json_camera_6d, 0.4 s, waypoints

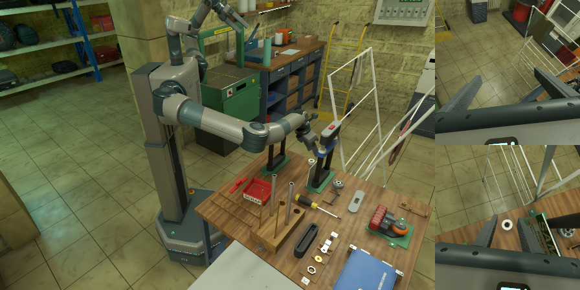R 509 33 1336, 49 63 60, 33 51 -80, 48. L 158 -733 1577, 79 53 31, 24 21 -95, 128. Base. Camera 1709, -7 -83 -56
{"right": {"position": [0.509, 0.033, 1.336], "rotation": [0.803, -0.595, -0.041, 0.334, 0.506, -0.796], "gripper": 0.048}, "left": {"position": [0.158, -0.733, 1.577], "rotation": [0.565, -0.824, -0.043, 0.235, 0.211, -0.949], "gripper": 0.128}, "base": [0.000, 0.000, 0.000]}

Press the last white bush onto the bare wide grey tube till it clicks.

{"right": {"position": [0.509, 0.042, 1.341], "rotation": [0.798, -0.602, -0.039, 0.341, 0.503, -0.794], "gripper": 0.048}, "left": {"position": [0.158, -0.733, 1.577], "rotation": [0.564, -0.824, -0.044, 0.235, 0.211, -0.949], "gripper": 0.128}, "base": [0.000, 0.000, 0.000]}
